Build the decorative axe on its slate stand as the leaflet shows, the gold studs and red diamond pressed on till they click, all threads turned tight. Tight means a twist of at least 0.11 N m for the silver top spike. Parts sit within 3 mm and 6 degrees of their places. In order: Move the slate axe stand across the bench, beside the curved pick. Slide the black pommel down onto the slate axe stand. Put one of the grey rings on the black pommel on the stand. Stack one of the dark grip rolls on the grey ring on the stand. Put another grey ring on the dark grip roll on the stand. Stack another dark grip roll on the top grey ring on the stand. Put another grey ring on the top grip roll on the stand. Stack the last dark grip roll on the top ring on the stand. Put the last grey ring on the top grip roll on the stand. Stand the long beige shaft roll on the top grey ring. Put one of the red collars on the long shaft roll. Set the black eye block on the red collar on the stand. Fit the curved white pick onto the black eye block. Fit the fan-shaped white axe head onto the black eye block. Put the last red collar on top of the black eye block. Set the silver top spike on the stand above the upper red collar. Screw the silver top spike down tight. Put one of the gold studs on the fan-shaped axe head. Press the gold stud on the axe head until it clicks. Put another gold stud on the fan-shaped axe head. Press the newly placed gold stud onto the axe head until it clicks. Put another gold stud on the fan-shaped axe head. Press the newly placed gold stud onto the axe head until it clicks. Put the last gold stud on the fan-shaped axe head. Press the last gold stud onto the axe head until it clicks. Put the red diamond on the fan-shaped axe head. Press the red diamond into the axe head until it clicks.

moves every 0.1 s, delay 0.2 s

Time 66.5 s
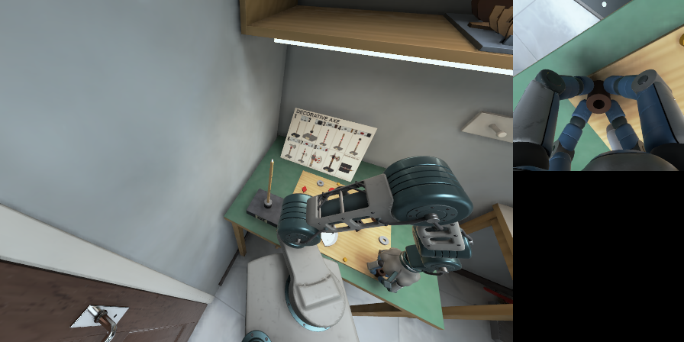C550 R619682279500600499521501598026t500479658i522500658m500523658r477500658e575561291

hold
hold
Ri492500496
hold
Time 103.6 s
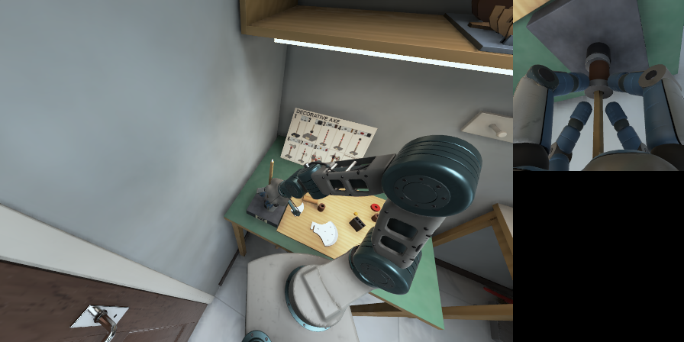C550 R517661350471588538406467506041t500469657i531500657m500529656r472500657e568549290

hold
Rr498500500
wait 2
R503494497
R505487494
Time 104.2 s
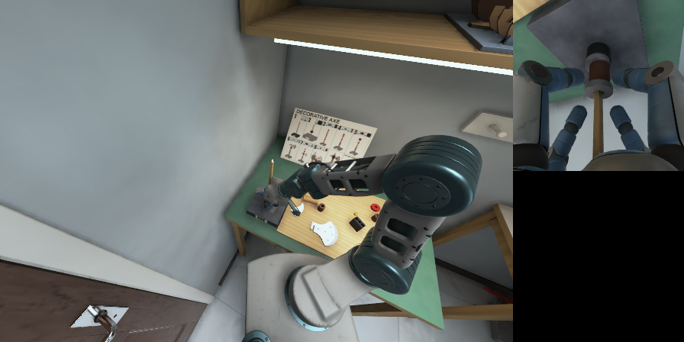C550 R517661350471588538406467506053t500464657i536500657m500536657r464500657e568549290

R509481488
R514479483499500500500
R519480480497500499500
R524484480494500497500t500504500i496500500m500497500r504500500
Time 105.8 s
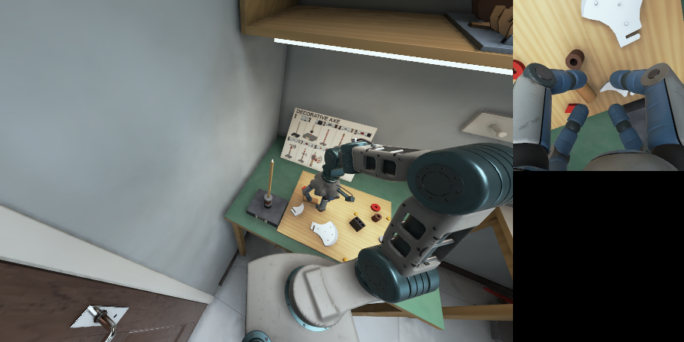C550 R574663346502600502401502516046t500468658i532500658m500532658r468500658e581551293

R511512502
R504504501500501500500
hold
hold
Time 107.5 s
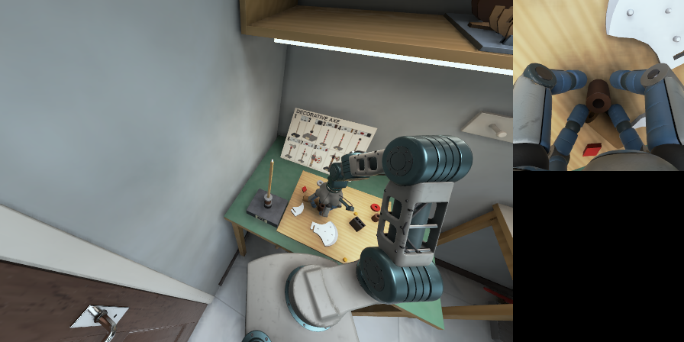C550 R581682348500600500403500522044t500469658i531500658m500531657r468500658e583558306

Rt500503498i495500498m500496498r505500498
Rt500505497i491500496m500492496r508500496
Rt500506497m500491496r508500496
hold
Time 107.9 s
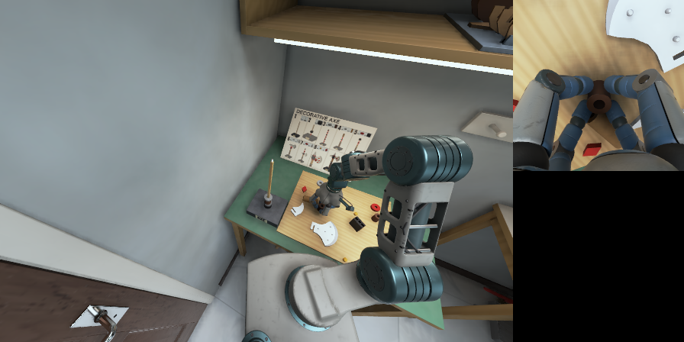C550 R581682348500600500403500522027t500478657i523500657m500523657r478500657e583558306

Ri492500497
hold
hold
R500495500
R500488499
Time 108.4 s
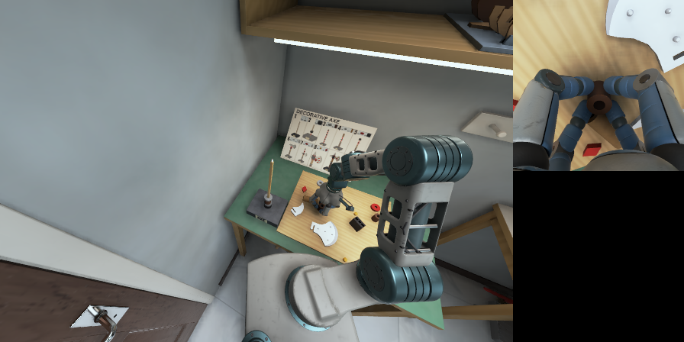C550 R581682348500600500403500522025t500479657i522500657m500523657r478500657e583558306

R498476498500498499500
R495466496500497499500
R489456493500495500500
R485449491500493501500
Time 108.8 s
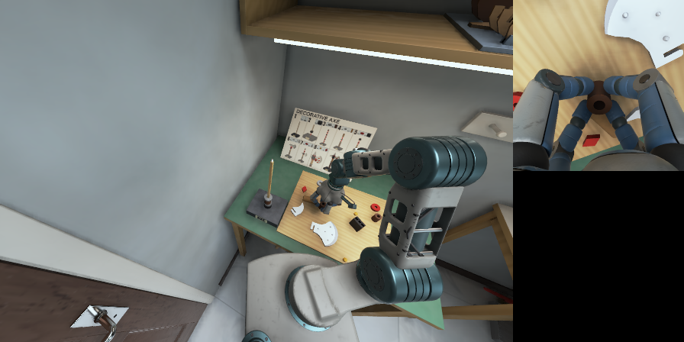C550 R580673347501600500402501520025t500479657i522500657m500523657r478500657e582554299

R480445492500492500500
R477444494499493500500
R473444497499494500500
R472444499499495500500
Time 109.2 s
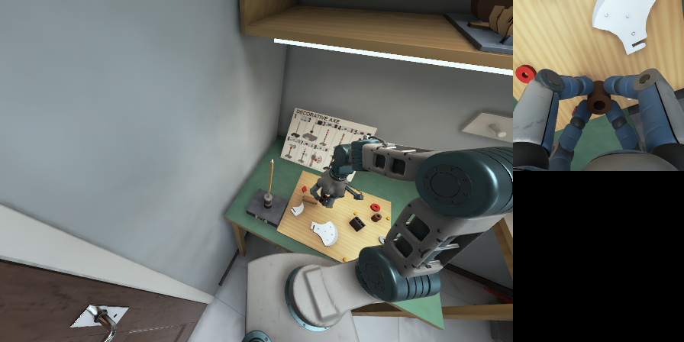C550 R573651344501600501401500510025t500479657i522500657m500522657r478500657e582547283

R470445502
R468446504499498501500
R466447506499498501500
R465448507
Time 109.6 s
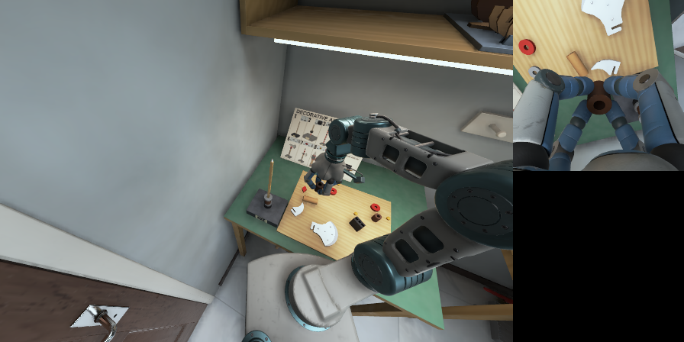C550 R560628344500600501400500505025t500479657i522500657m500522657r478500657e582546277

R463450509
R461451509
R458454509499501500500
R456457509499502500500
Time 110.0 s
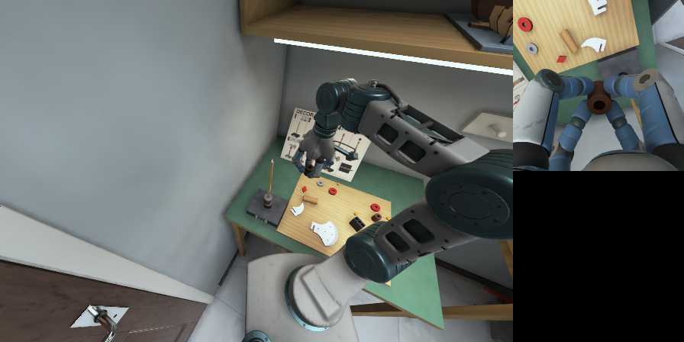C550 R545606347500600501400500504025t500479657i522500657m500522657r478500657e578546283

R452465508499503500500
R451475506500504500500
R456490503500505500500t500504498m500491496
R466502501500505500500
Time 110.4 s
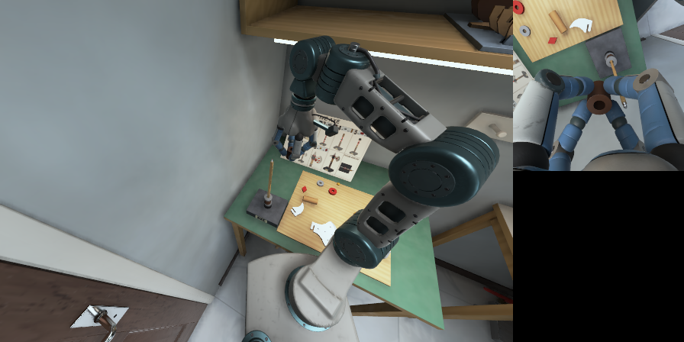C550 R526591350500600500400500508025t500479657i522500657m500522657r478500657e569546295

R480508500500503500500
R491509500
R498506499t500503499i493500497m500493497r505500498
Ri495500498m500494498r503500499
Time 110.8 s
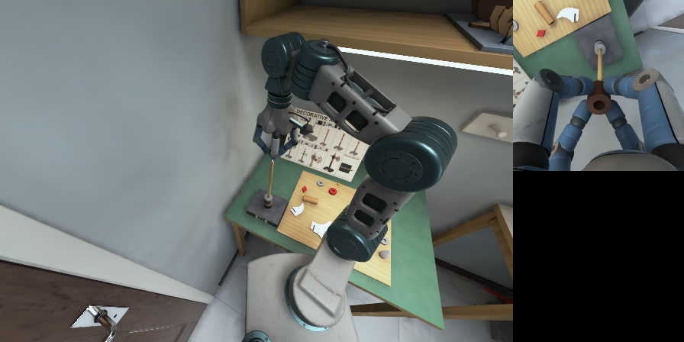C550 R517593351501600500401501513025t500479657i522500657m500522657r478500657e564547299

Rt500502499
hold
Rm500494497r504500498
R500501500500501500500t500502500i496500499m500495498r503500499
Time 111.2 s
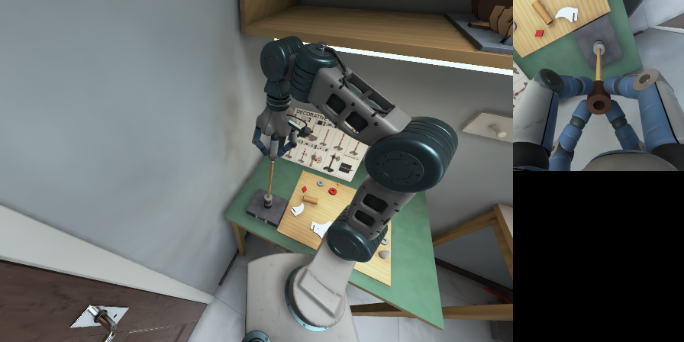C550 R517594350500600500401500513025t500478657i522500657m500522657r478500657e564547299

R500503500i497500499m500496498r502500499
R500506500
R500508499t500502499i496500498
R500509499
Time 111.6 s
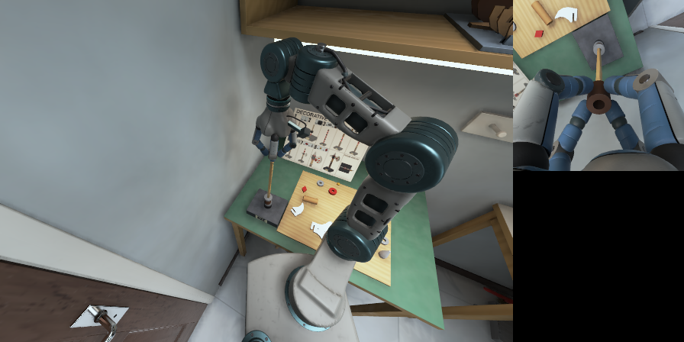C550 R517595350500600500401500514026t500478658i522500657m500523657r478500657e564547299

R500510500t500501499i497500498m500497498
R501514500i497500499m500497499r502500500
R501520501r501500500
R500525500500500501500
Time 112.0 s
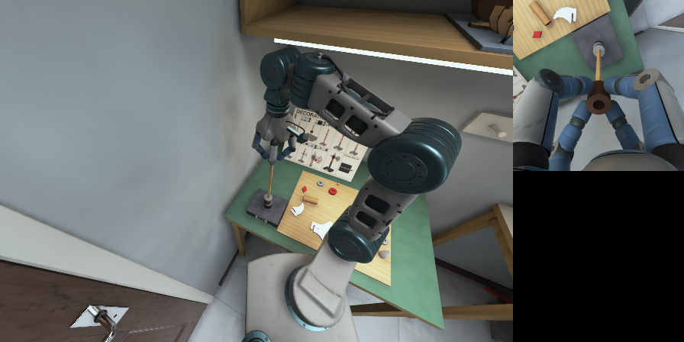C550 R517600350500600500401500514026t500478657i522500657m500523657r477500657e565547298

R500528500501500501500i497500499e505503496
R500528499504500503500e508503490
R502525498508500506500i498500499m500498499e514501482
R502522497512500509500
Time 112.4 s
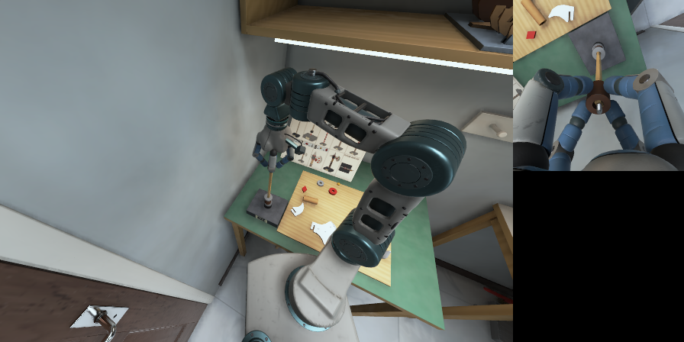C550 R517611350498600502401498514026t500478657i522500657m500523657r477500658e567547296

R502520497515500512500
R503518497517500513500
R503518497517500514500
R502521498515500512500
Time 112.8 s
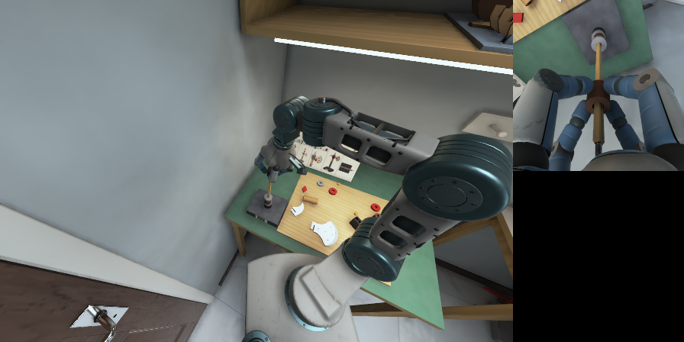C550 R517620350484596522402481511026t500478657i522500657m500523657r477500658e576546284

R502525498511500509500
R501528499506500506500r503499499
R501531499
R501533500
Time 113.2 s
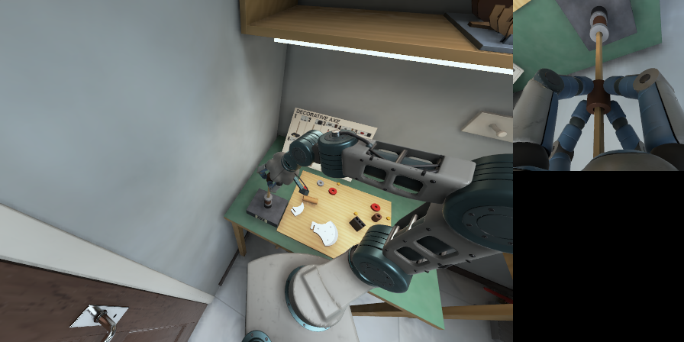C550 R517630350472589537406467507027t500478657i522500657m500524657r476500658e581546277

R500534500
R500533500
R501533500
R500529500i499500500r504500498
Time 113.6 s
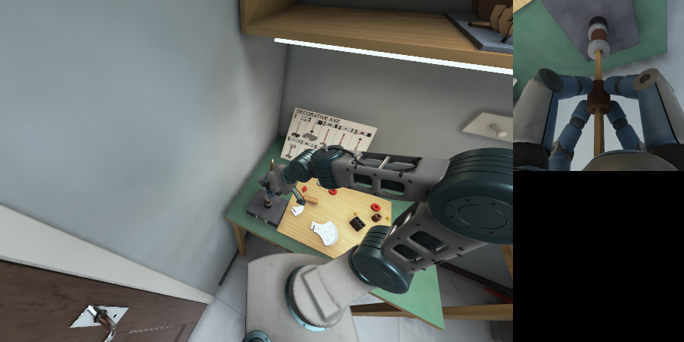C550 R517644350471588537406467507027t500478657i522500657m500524657r476500658e577546281

R500524500
R501517499
R500512499
R500506499i499500500m500498499r502500499
